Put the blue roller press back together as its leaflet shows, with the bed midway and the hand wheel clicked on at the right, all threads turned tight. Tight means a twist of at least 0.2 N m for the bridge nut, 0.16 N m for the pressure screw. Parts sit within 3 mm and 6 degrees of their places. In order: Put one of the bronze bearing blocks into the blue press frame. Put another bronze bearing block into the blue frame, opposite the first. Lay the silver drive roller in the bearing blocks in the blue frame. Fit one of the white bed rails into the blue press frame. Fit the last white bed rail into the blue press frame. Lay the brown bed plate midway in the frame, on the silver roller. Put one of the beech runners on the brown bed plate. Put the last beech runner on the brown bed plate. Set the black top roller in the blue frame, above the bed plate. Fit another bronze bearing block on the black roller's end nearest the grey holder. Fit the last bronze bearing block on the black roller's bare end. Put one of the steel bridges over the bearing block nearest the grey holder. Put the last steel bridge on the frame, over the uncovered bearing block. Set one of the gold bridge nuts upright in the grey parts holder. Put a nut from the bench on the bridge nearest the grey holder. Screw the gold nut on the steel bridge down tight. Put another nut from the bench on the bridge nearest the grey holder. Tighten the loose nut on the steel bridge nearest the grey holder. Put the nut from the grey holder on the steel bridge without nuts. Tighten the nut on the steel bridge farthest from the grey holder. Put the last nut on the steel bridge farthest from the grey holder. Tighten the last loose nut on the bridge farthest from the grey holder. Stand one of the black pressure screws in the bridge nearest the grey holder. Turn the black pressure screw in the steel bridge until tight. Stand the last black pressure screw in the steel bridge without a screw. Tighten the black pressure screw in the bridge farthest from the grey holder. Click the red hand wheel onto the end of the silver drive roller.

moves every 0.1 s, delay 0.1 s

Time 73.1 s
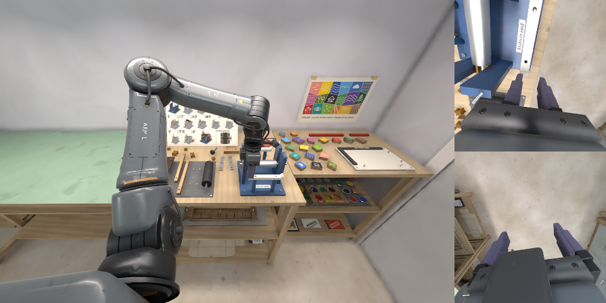C536 R574589152500600500512500401094e508515111 L523616366500600500500500400032e451524348 E583536

B463464500
B458460500
B455457499
B453456499
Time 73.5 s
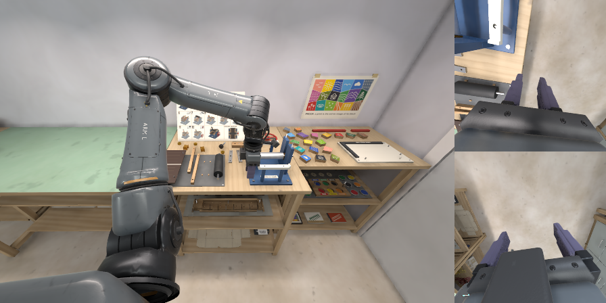C536 R574589152500600500512500401094e510515112 L523616366500600500500500400032e453524350 E583536

B452454500
B451454500
B452454500
B454456500
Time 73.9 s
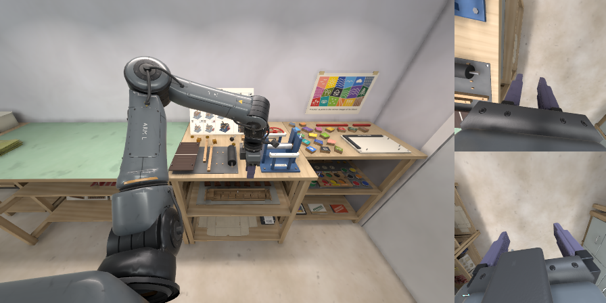C536 R574589152500600500512500401094e510515113 L523617366500600500500500400032e453524350 E583536

B457459500
B461463499
B465467499
B470472500
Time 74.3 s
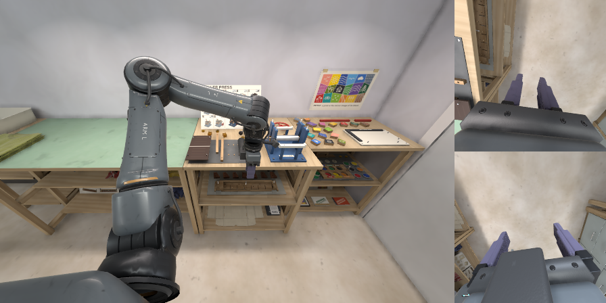C536 R574589152500600500512500401094e510515113 L523617366500600500500500400032e453524350 E583536

B476477500
B483483500
B490490500
hold
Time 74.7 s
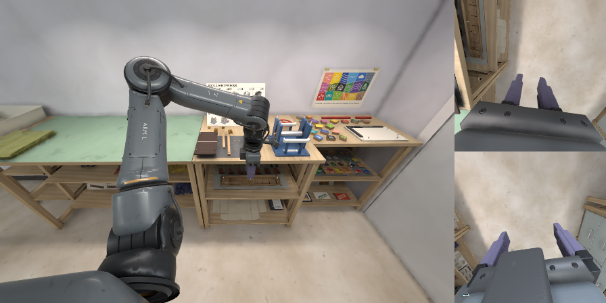C536 R574589152500600500512500401094e510515113 L523617366500600500500500400032e453524350 E583536

hold
hold
hold
L498501501
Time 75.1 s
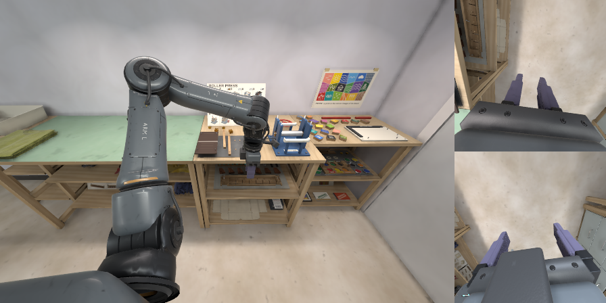C536 R574589152500600500512500401094e510515112 L523617366500600500500500400032e453524350 E583536

L491504507502500500500
L484508514505500500500
L478511519510500500500
L476512522515500500500
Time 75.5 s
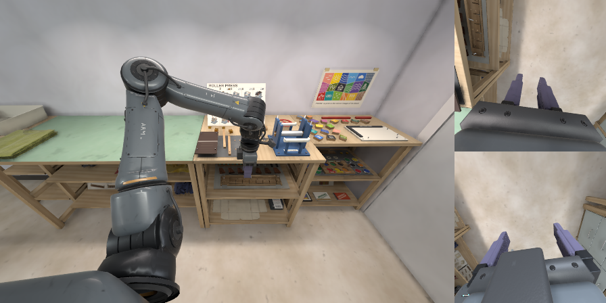C536 R574589152500600500512500401094e510515112 L520618369500600503500503400032e450524350 E583536

L476511523518500500500
L477510522519500500500
L478509522519500500500
L478509522519500500500
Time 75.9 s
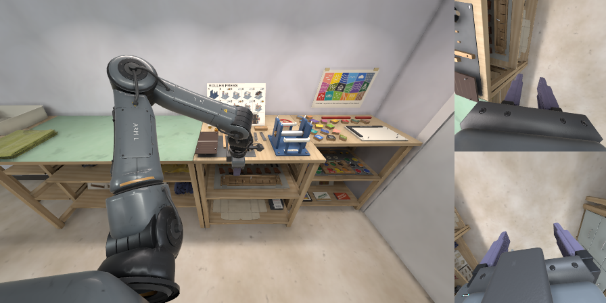C536 R574589152500600500512500401094e510515112 L509624379500596529500529404032e444523347 E583536

L477509521519500501500e492507503
L477509520518500501500e492511507
L479509520518500500500
L478508521519500500490
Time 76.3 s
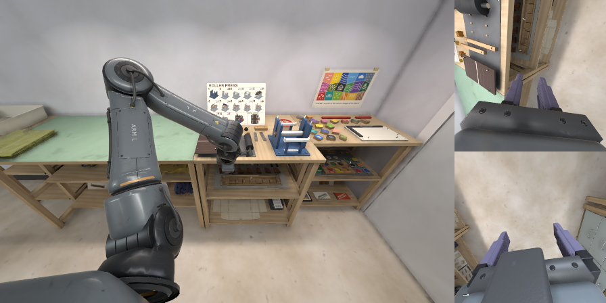C536 R574589152500600500512500401094e510515112 L499628388500584554500554416032e441525348 E583536

L478508521519500500500
L478507521519500500500
L478507521519500500500
L478507520519500500500
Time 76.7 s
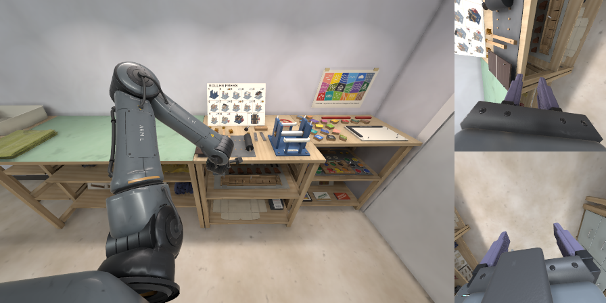C536 R574589152500600500512500401094e510515112 L489631398500565576500576435029e443527350 E583536

L479506520519500500500
L479506521519499500500
L479506523519499500500
L479505522518500501500
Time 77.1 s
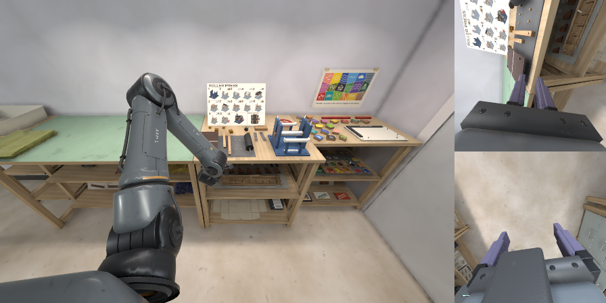C536 R574589152500600500512500401094e510515112 L480634407499541591501591459022e449535357 E583536

L484503517514500501500e479552516
L491503513510500500500e472544509
L494503512509500500500e476531503
L493501512509500500500e485517500
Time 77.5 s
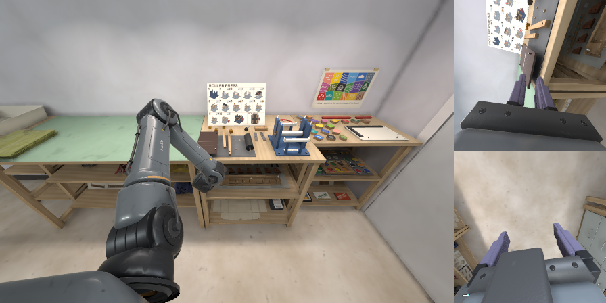C536 R574589152500600500512500401094e510515112 L473636414499521598500598479022e443554364 E583536

L491502515510500500500e500508502
L487503525512500500500e519506506
L489502528510500500500e526508508
L494501521505500500500e523508506
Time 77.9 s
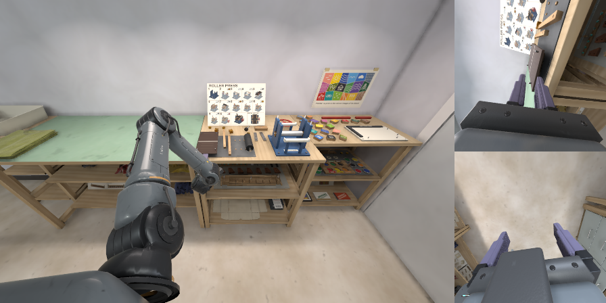C536 R574589152500600500512500401094e510515112 L469637422499505600500600495022e444560365 E583536

L498500515502500500500e523507505
L500501511e522507504
L500501506
hold
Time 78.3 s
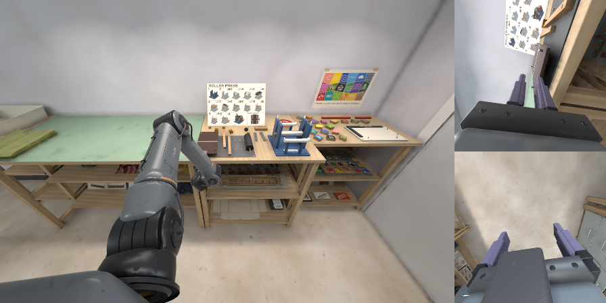C536 R574589152500600500512500401094e510516112 L467638430500500600500600500022e454563367 E583536

L500499501
hold
hold
hold
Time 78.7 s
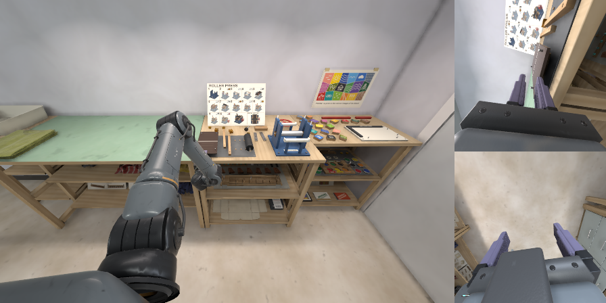C536 R574589152500600500512500401094e510515112 L467638430500500600500600500022e455563368 E583536

hold
hold
L500503503
L500508506
L499511507
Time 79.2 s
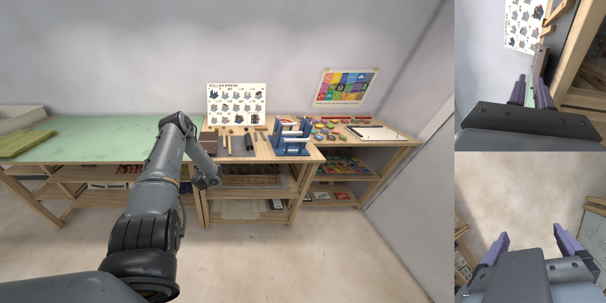C536 R574589152500600500512500401094e510515112 L467639431500500600500600500022e457564368 E583536

L499510508
L500510511
L500510514
L501506517
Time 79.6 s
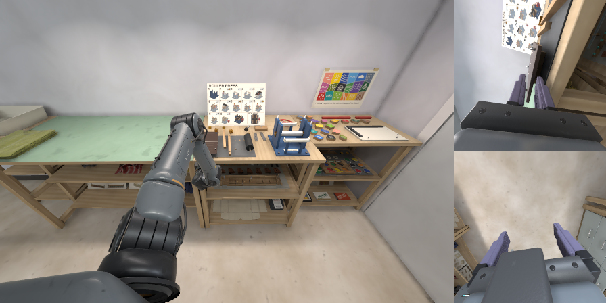C536 R574589152500600500512500401094e510515113 L467643436500499600500600501022e466564368 E583536

L501502517
L501500510
hold
hold
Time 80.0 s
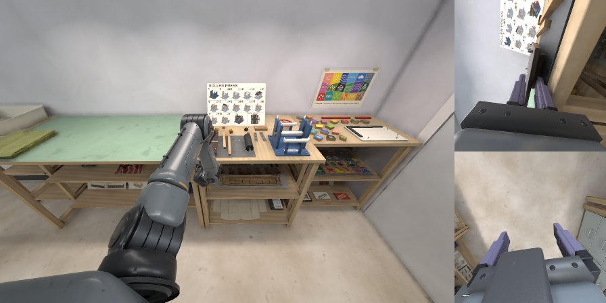C536 R574589152500600500512500401094e510515112 L467644441500500600500600500022e474563367 E583536

L500500500500500500478
hold
hold
hold
hold
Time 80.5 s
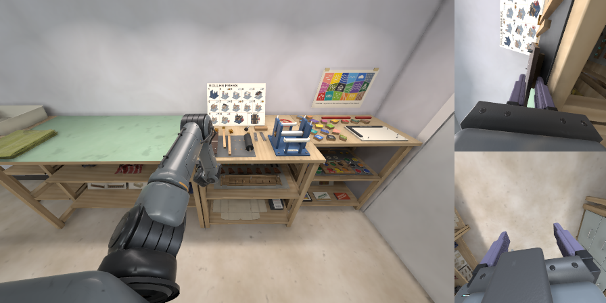C536 R574589152500600500512500401094e510515112 L467644441500500600500600500010e474563367 E583536

hold
hold
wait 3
L500489500
L502476500
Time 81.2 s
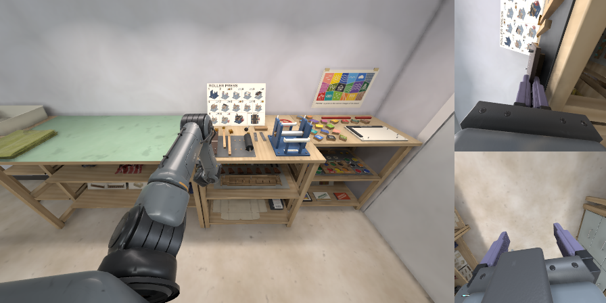C536 R574589152500600500512500401094e510515112 L467644441499500600500600500007e474563367 E583536

L511460502
L517451503
L522447503
L524447503
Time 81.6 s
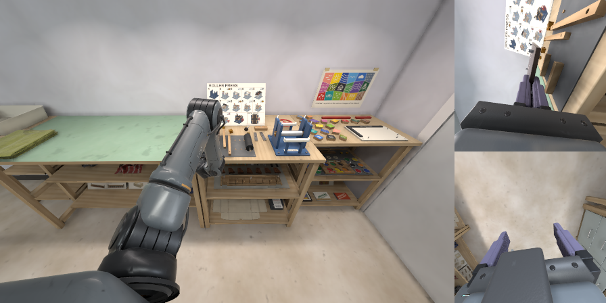C536 R574589152500600500512500401094e510515113 L472627441499502600500600498007e483549362 E583536

L525448503
L524449502e508462474
L523451502e488462478
L521455502e474466483
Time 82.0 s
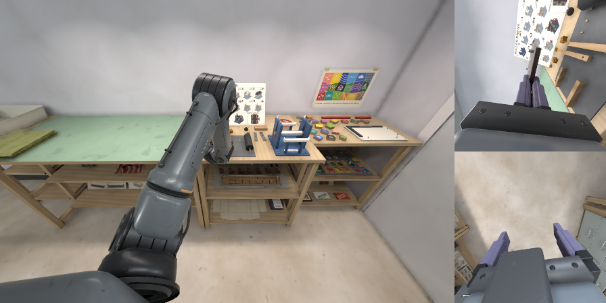C536 R574589152500600500512500401094e510515113 L484603441499502600500600498007e490526346 E583536

L515465502e473476490
L510476501e478486496
L505487501e487495500
hold
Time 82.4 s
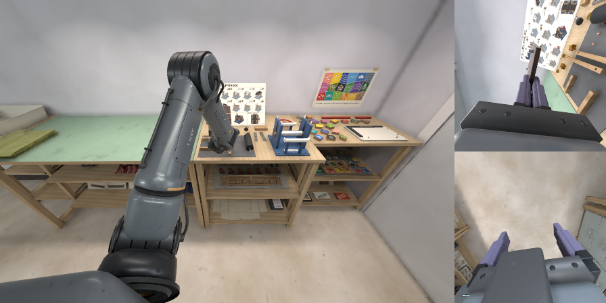C536 R574589152500600500512500401094e510515113 L489593441499502600500600498007e482518343 E583536

hold
L500498501503500500500
hold
hold
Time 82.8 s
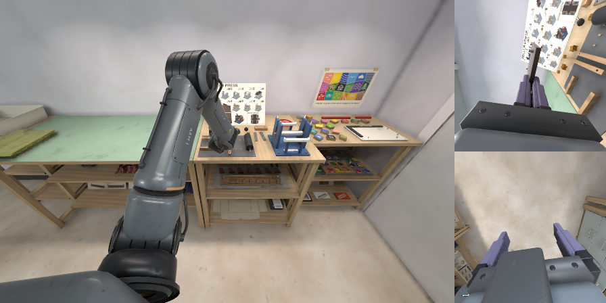C536 R574589152500600500512500401094e510515113 L489592441499501600500600499007e481518343 E583536

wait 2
L500497501
L500497502
L500498502503500500500
hold
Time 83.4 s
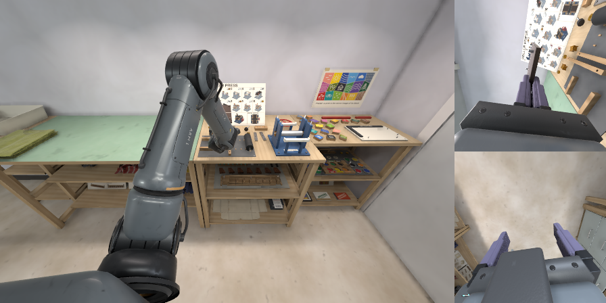C536 R574589152500600500512500401094e510515113 L490592442499501600500600499007e481518343 E583536

hold
hold
B502500500
B508499500
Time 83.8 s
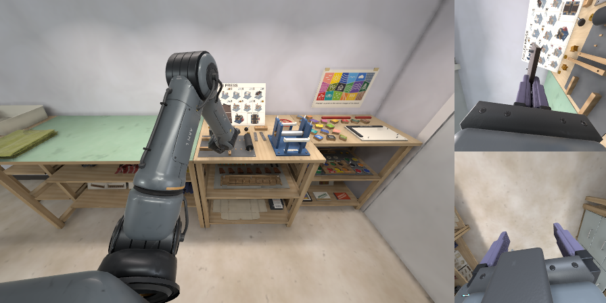C536 R574589152500600500512500401094e510515113 L490592442499500600500600500007e481518343 E583536

B517498500
B527497500
L501497501 B535496500
B542496500
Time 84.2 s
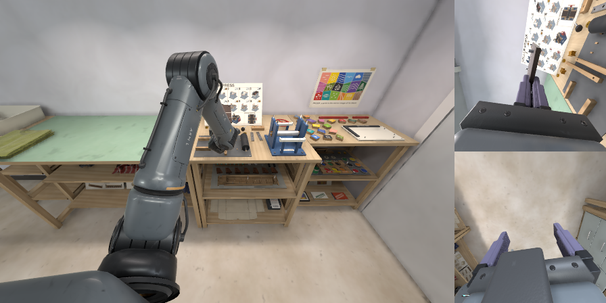C536 R574589152500600500512500401094e508515113 L489592442500500600500600500007e479518343 E583536

B549495500
B554494500
B559493500
B563493499
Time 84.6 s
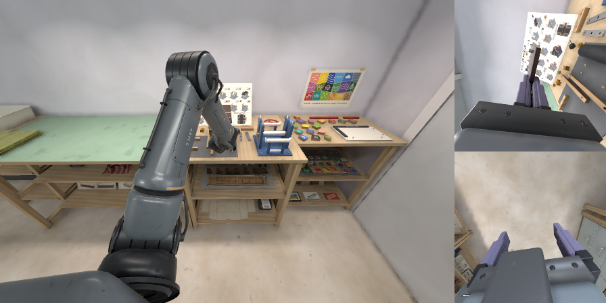C536 R574589152500600500512500401094e506515113 L489592442499500600500600500007e478518343 E583536

B566493499
B567492500
B568492500
B567492500
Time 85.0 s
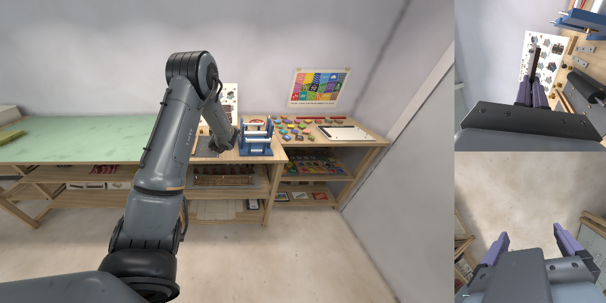C536 R574589152500600500512500401094e506515113 L489592442499500600500600500007e477518343 E583536

B565493500
B562493500
B557494500
B552494500
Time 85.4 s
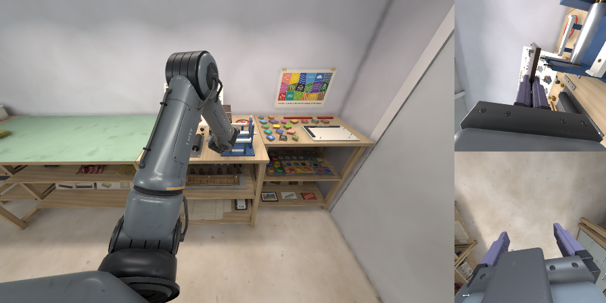C536 R574589152500600500512500401094e506515113 L489592442499500600500600500007e478518343 E583536

B546495500
B539496500
B531497500
B523497500
